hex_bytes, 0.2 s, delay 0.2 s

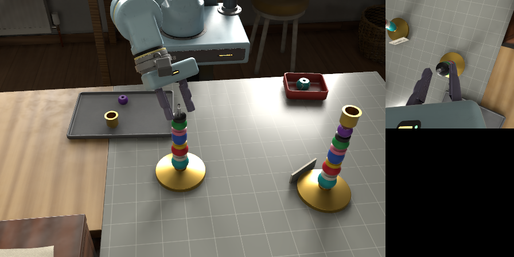R -39 481 577, 34 79 -51, -84 0 -54, 36. Camera 656, 0 67 74, 100 0 0

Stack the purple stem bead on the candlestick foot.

64880F70284C802798809
